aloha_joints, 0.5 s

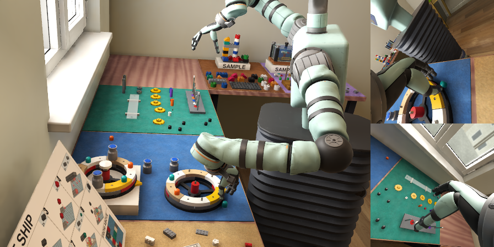R joints 110 66 -75 130 -138 102 -121, 447 -108 1056, 0 0 -100, 100 0 0, 81, tips 13 -10 103, 18 89 104, 3 90 105. L joints -19 67 16 105 144 -121 -72, 233 455 797, 0 0 -100, 43 90 0, 26, tips 13 -20 104, 18 -58 105, 4 -59 106. Torso joints 209. Base. Camera 162 1348 1428, 21 -88 -43, -96 -26 8
[-0.330, 1.166, 0.284, 1.830, 2.515, -2.113, -1.251, 0.32, 0.013, -0.020, 0.104, 0.018, -0.058, 0.105, 0.004, -0.059, 0.106, 1.914, 1.144, -1.313, 2.265, -2.408, 1.788, -2.117, 1.00, 0.013, -0.010, 0.103, 0.018, 0.089, 0.104, 0.003, 0.090, 0.105, 0.209, 0.000, 0.000, 0.000]

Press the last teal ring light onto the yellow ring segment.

[-0.287, 1.110, 0.229, 1.783, 2.442, -2.109, -1.288, 0.18, 0.013, -0.025, 0.104, 0.018, -0.052, 0.105, 0.004, -0.051, 0.106, 1.914, 1.144, -1.313, 2.266, -2.408, 1.788, -2.116, 1.00, 0.013, -0.010, 0.103, 0.018, 0.089, 0.104, 0.003, 0.090, 0.105, 0.209, 0.000, 0.000, 0.000]
